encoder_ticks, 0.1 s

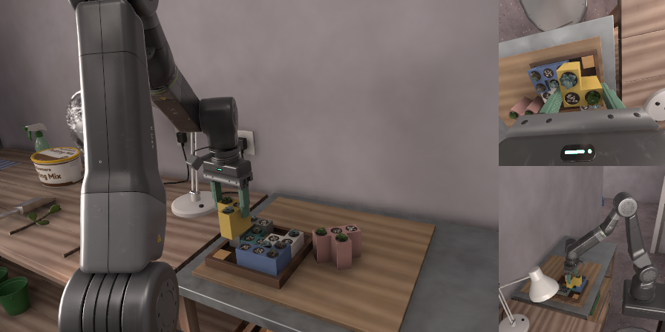R joints -17 29 97 0 54 -148, 486 64 153, 0 0 -100, 25 97 0, 71. Torso joints 480. Camera -231 -343 567, 84 41 -36, 41 -91 -9
1852,2377,3156,2049,2658,362,71,480

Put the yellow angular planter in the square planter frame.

1842,2395,3157,2049,2641,304,60,480
